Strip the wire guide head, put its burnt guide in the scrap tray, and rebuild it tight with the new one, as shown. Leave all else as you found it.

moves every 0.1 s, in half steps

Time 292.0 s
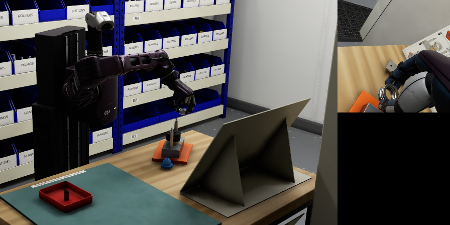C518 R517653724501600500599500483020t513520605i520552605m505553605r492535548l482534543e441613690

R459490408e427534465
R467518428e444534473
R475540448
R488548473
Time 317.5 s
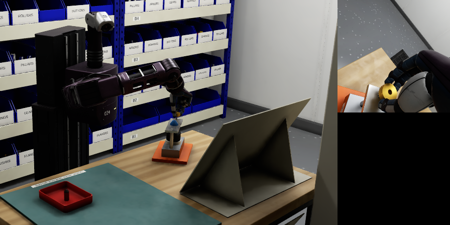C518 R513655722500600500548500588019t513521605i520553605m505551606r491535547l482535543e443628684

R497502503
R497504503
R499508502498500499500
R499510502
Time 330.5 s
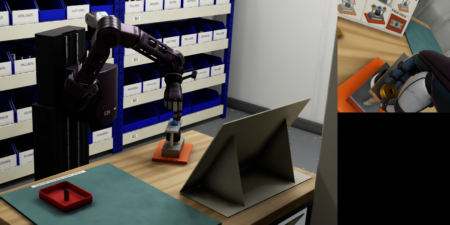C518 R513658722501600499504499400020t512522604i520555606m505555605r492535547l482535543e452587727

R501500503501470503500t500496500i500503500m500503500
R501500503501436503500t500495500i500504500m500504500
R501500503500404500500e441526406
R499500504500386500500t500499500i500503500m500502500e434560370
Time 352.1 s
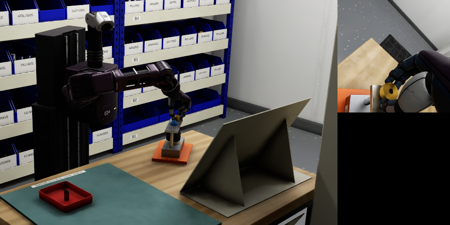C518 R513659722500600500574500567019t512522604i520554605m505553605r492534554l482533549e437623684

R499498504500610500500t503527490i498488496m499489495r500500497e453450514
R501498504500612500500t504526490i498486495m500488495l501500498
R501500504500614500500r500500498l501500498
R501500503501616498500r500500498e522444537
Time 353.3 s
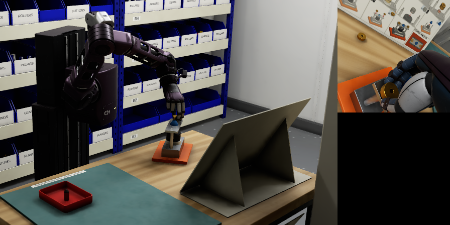C518 R513659722501600500534499406017t511523604i521553605m506554605r492534548l482534543e447591713

R501498503500558500500e535476566
R501498503500558500500t507526490r500501499l500501499e535486558
R501498504500560500500e537494554
R501498503500556500500e534494558
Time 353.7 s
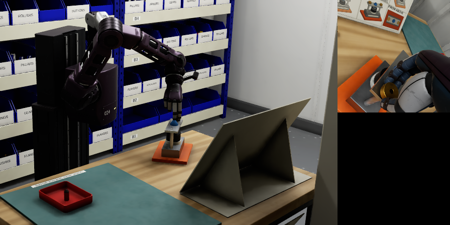C518 R512659722501600500492500400017t511523604i521553605m506554605r492535547l482535543e454588726

R501498503500538500500
Rt508527489r499501499
hold
hold
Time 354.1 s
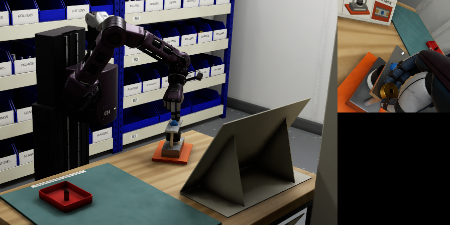C518 R512659722501600499481500402017t511523604i521553605m506554605r491536547l482535542e456587731

Rt505515496i498493498m499493497
R501498503501496503500t500501500i500499500m500499500
R501498503501486503500t499498500i500502500m500502500r501500500
R501500504500470500500t500496500i500504500m501504500e482492492
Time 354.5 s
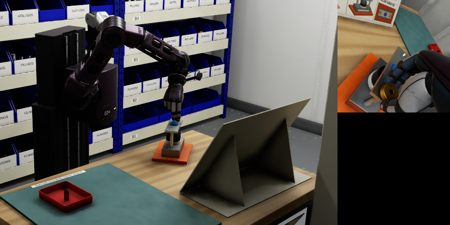C518 R513659722500600500488500401022t510521605i521554605m505555605r492536547l482535542e456587730

R501500504500442500500t501495500i500507500m500506500r500500501l500500501e465496465
R499500504500418500500i499506500m500506500r500499503l500498504e449506432
R499500502500406500500t501499500i499503500l500499503
R499500502500404500500m500502500r500498505l501499505e439534404
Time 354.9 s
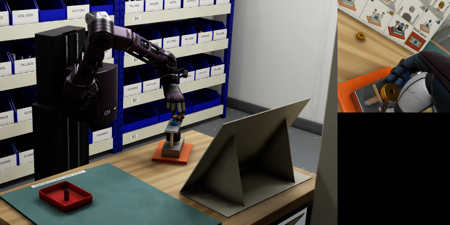C518 R513659722500600500544500410031t512517605i520561605m505562605r492535550l482534546e447588719

R501500504500404500500t501501500r500500504e443560386
R501500503500402500500m500499500r500500503l500499503e447582381
R500500500500404500500r500500502e453592394
R499500502500404500500l500500501e458594410
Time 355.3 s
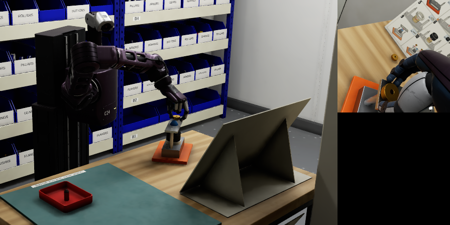C518 R513659722500600500592500460030t512518605i520560605m505561605r492534554l482533549e436603696

R499500502500404500500r500500502
R499500502500404500500
R501500503500404500500r500500501l500500501
R501500503500408500500
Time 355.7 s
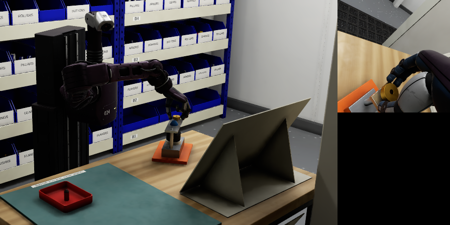C518 R513659722501600499596499527030t512518605i520560605m505561605r492534555l482533550e431617685

R501500503502442501500
R501500503502476501500
hold
hold
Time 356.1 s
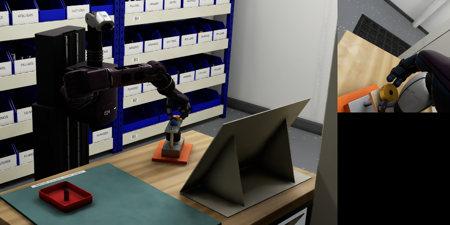C518 R513659722501600500590499544030t512518605i520560605m505561605r492534555l482533550e432621684

Rt500505500i500495500m500495500
R499500502500502500500
R499500502500504500500t500505500i500495500m500495500
R499500502498506499500t500500499i500495500m500495500
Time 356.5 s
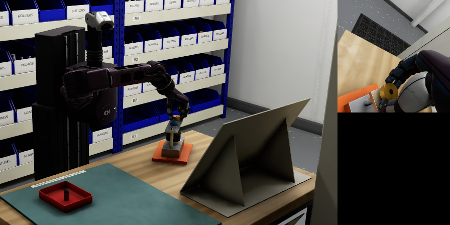C518 R513659722501600500591499542022t512521605i520555605m505556605r492534555l482533550e432621683

R501500503498514499500t500499500i500495500m500495500e494488504
R501500503500524500500t500502500i500499500m500499500
R499500502500538500500t501513497i499496498m500497498r500500499l501500499
R497500501500552500500t503524493i498492497m499493496r500500497l501500498
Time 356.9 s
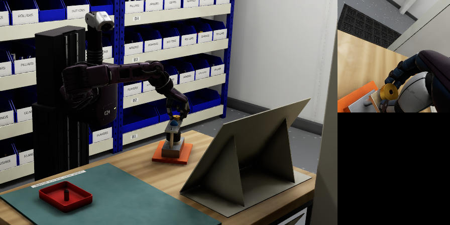C518 R513659722501600500598499522020t511521604i520553605m506554605r492534555l482533550e431618685

R499500502500558500500t505529489i498488495m499488494e500464519
R501498503500558500500t506526490i498487495l500500498
R501498503500558500500t508526490i498487495m499486494r500500498l500500498
R501498503500558500500t510526491r500500498
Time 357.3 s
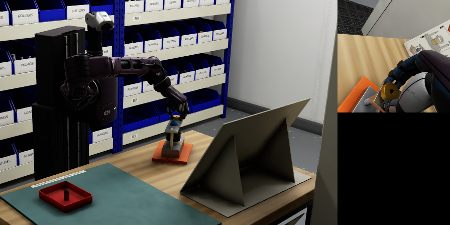C518 R513659722500600500598500481017t508524604i521553605m504553605r492534552l482533547e432611689

R501498503500558500500i497487496r500500498l501500498
R501498503500560500500e527460534
R501498503500560500500t512526490m501489495r499500498l500500498
R501498504500556500500
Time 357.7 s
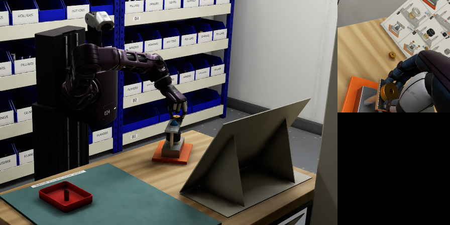C518 R513659722501600500582500443016t506524604i521552605m505553605r492534550l482533545e437604695

R501498503500544500500t514526490i497487495r500500498l500500498e524470535
R501500503500530500500
R499500502500522500500e510476527
R499500502499520502500
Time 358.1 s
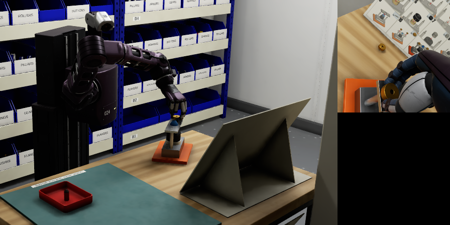C518 R513659722501600500568499427017t509523604i521552605m506554605r492534548l482533544e441599701

R499500502500498500500t513527489m499487494r499501499l500501500e499506496
hold
hold
R501500503
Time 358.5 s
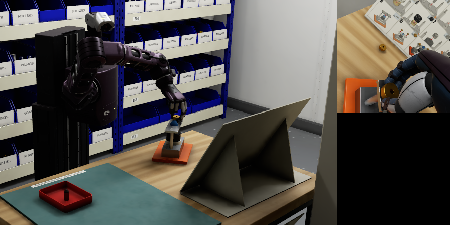C518 R513659722501600500571499429017t510523604i521552605m505554605r491535548l482534544e441599701

hold
Rt510522492i497489496m499489496r500501499
Rt504509498i499496499m500496499r500501500
Rt500499500i500501500m500501500r500499500
Rt500497500i500503500m501503500r500499500
Rt501496500i500505500m500505500
Rt502488500i500515500m500514500r500500502l500499503
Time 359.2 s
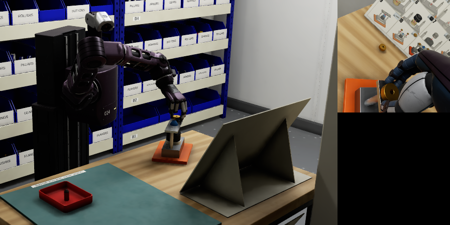C518 R513659722501600500570500429024t510520604i520556605m505557605r491534548l482534544e441599701

Rt503487500m500511500r500500505
Rt502493500i499509500m500509500
Rt501499500i499502500m500504500r500500502l500500503
Rr500500502
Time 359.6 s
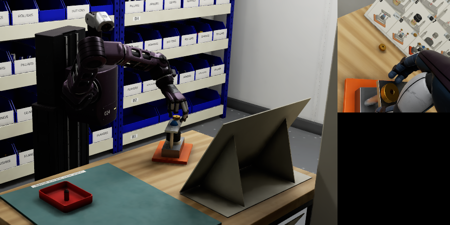C518 R513659722501600500570499429046t512510604i520568605m505569605r491534552l482533548e441599701

Rl500500502
Rr500500502
R499496502r500500502l501500501
R502472501499492502500m501500500l501500501
R507444498499486502500m500499500
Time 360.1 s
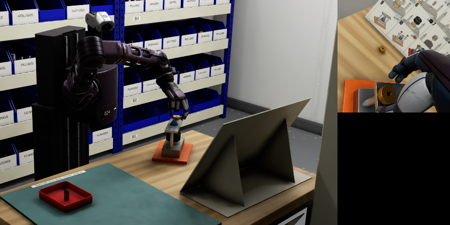C518 R513655722500600500573500431046t512511604i520568606m506570605r492534555l482533550e440599701

R532444481499478502500m500498500
R559464463500474500500
R577504448500472500500e531530483
R582534445498472499500e540538482
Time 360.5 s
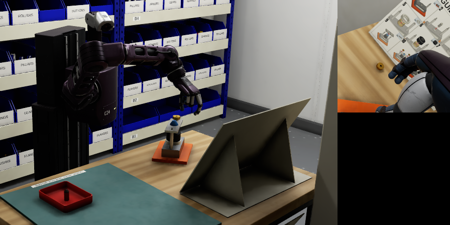C518 R525651714499600500584501446045t512511604i520568606m505568605r492534555l482533550e442602698

R583548446498470499500e546548482
R583552446501470498500e550554483
R584554444501472498500e554558489
R582556445499472497500e557562494
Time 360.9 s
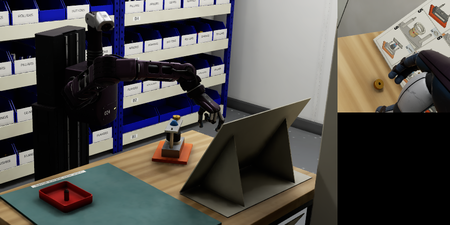C518 R543661702499600501593501465045t512511604i520568606m505568605r492534555l482533550e453613696

R571560452499470497500e552566494
R557564462499472497500e544564496
R535564476499478497500e529552495
R520558490499486497500
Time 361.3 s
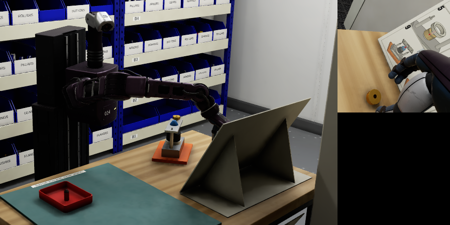C518 R553674695499600500598501482045t512511604i520568606m505568605r492534555l482533550e463625695

R507536498
R502514501
hold
hold
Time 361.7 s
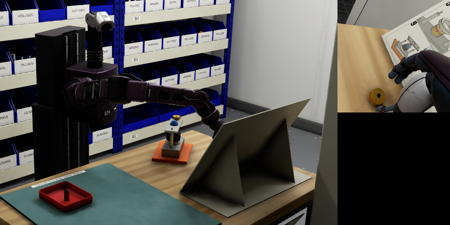C518 R554678694500600500599500483045t512511604i520568606m505568605r492534555l482533550e464628695

R501520503t500505500i500495500m500495500
R501540503
R501544503t500505500i500495500m500495500
R499532502t500504500i500494500m500495500
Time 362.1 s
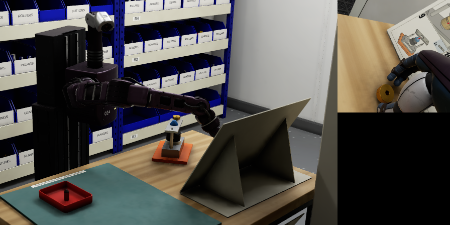C518 R554685694500600500599500483034t513515605i520563606m505562605r492534555l482533550e465631694

R499516504t500504500i500494500m500495500
Rt500504500i500494500m500495500
Rt500504500i500494500m500495500
Rt500504500i500494500m500495500
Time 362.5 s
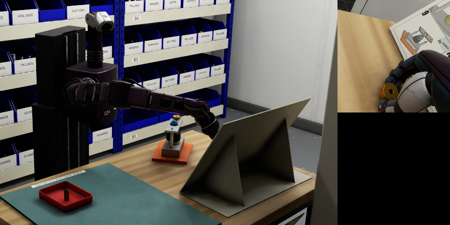C518 R554686694500600500599500483023t513520605i520555606m505556605r492534555l482533550e465632694

Rt500505500i500494500m500495500
Rt500500499i500499499m500495500
Rt500504499i500496499m500499499
Rt501511497i499494498m500497498r500500499l500500499
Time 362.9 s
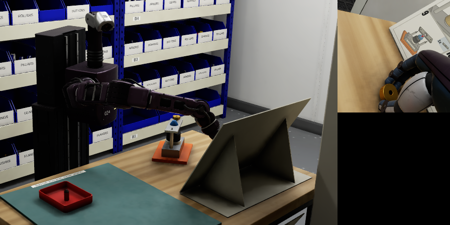C518 R554686694500600500599500483021t512520604i520553606m505553605r492534555l482533550e465632694

R497494501t502518496i499491498m500495498r500500497l500500498
R497476501500498500500t502519495i498491497m500493497l501500498
R492454504500492500500t502517495i498490497l501500498
R475432504500478500500m499492497r500500498l501500498
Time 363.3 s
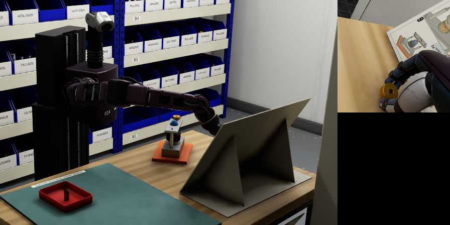C518 R553680695500600500599500487019t513522604i520553606m505553605r492534552l483533547e464631694

R456420504500462500500r500500498
R437420506500452500500r500500498l500500498e444482473
R423424508500450500500
R419426509500450500500t501516495r500500498l500500498
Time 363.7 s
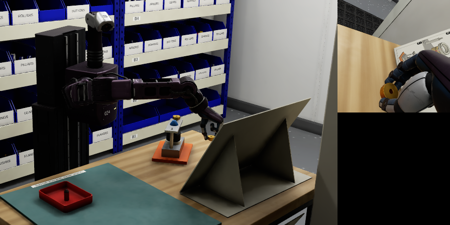C518 R540665695501600500598499519018t513522604i520553606m504553605r492534550l482533545e453627688

R419426509500450500500
R418426506501448503500
R420428507501450503500t500516496i499489497r500501498l500501499
R419428509499450502500e461476497
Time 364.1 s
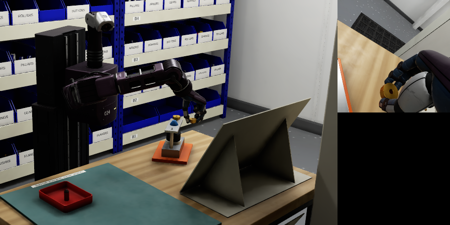C518 R524650696501600500585500552018t513522604i521553606m504553605r492534548l482533544e443626684

R419432509499450502500e461464504
R423458508499450502500e462460506
R435494506501450503500e463462509
R461532504502458501500t502518495i498491497r500501499l500501499e482482504
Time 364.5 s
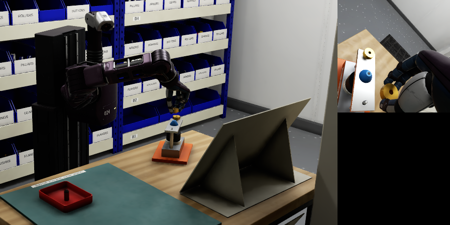C518 R509644697501600500562500579018t512521604i521552606m504553605r492535547l482534543e435619685

R487556502502466501500e501506498
R499560502499480502500
R501546503499492502500
R499524504
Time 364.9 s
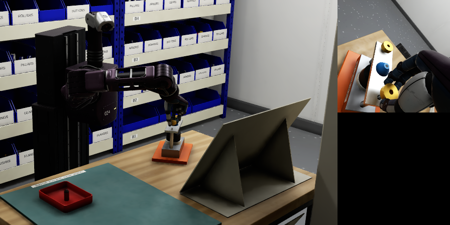C518 R509655697500600500552500586018t512522604i521552606m504553605r492536547l482535542e435621684

hold
hold
Rt503517495r499501500
hold
R498500499
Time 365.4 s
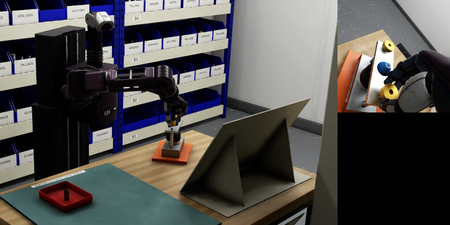C518 R509655697500600500552500585018t512522604i521552606m504553605r491536547l482535542e434621684

R498502499
R497506501
R499508502
R499508502i497490496
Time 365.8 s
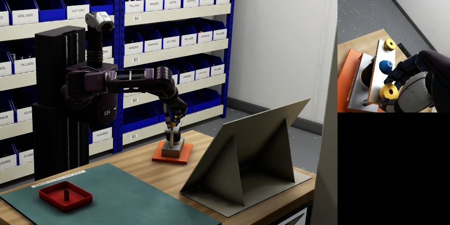C518 R508657696500600500552500585018t513522604i521552606m504553605r491536547l482535542e434622684

R499508502
hold
R499504502
hold
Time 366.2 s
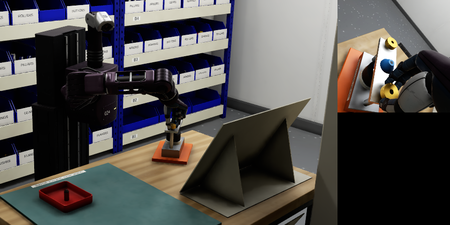C518 R508658697500600500552500585018t513522604i520553606m504553605r491536547l482535542e434623683

hold
R499500502500512500500
R499500502500530500500
R497500501500564500500
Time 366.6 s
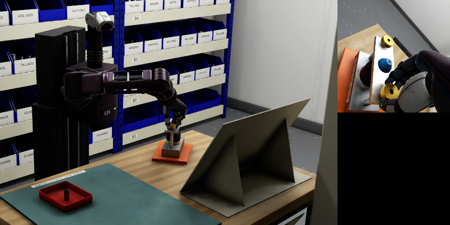C518 R508658697500600500564500577018t512522604i520553606m504553605r491536547l482535542e432623683

R498500499500596500500e435506491
R498500499500612500500
R497500501498614499500
R497500501498612499500e478478509
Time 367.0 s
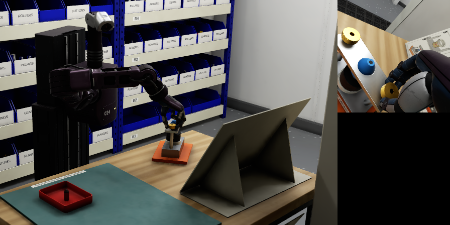C518 R508658696499600500599501510018t513523604i520554606m504554605r491536547l482535542e421621683

R497500501500610500500e503488505
R499500502501614498500
R499500502498614499500
R499500504498614499500e561434544
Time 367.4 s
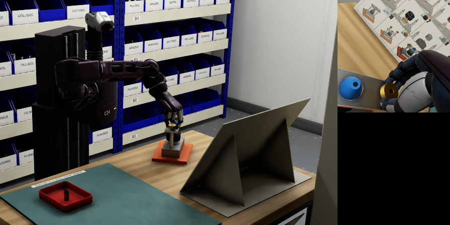C518 R509658696500600500576500435018t513523604i520554606m504554605r491536547l482535542e425615686

R499500504499616502500e571410570
R497500501499616502500e580404590
R497498501497612501500e583412604
R497498503498574499500e557446576
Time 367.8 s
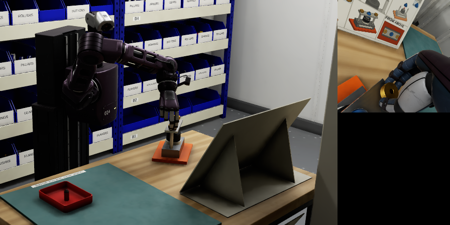C518 R508658696500600500508500400018t513523604i520553606m504553605r491536547l482535542e440597703

R497498503498530499500
R497498501t500515495i498488496m501492496
hold
Rt500513497i499491498m500494498
Rt500505499i500497499m499498499
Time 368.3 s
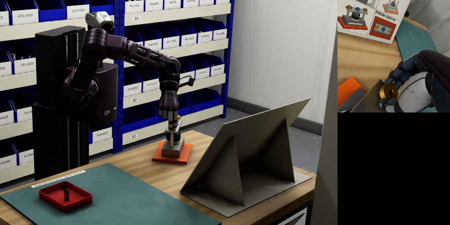C518 R508658696501600500502500400019t513522604i520553606m505553605r491536547l482535542e443594707

R499498504500496500500t500499500i500501500m499501500
R499500504500486500500t500497500i499503500m500503500
R499500504500472500500t500496500i499505500m500505500
R499498504500442500500t500496500i500507499m500507500r500500501l500500502
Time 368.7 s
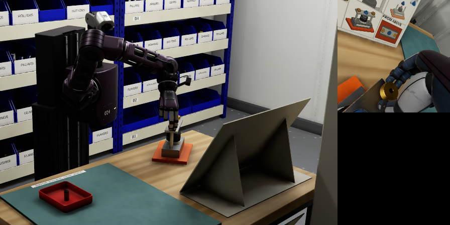C518 R508658696500600500517500401026t513518604i520558606m505557605r491536547l482535542e441594706

R499498502500410500500t500499500m500505500r500498505l500499502e429542436
R499500502500392500500i500502500r500499504l501498505e420580410
R499500502500390500500r500498505l500499503e427606408
R501500503500390500500m501500500r500499504l501498503e439610423
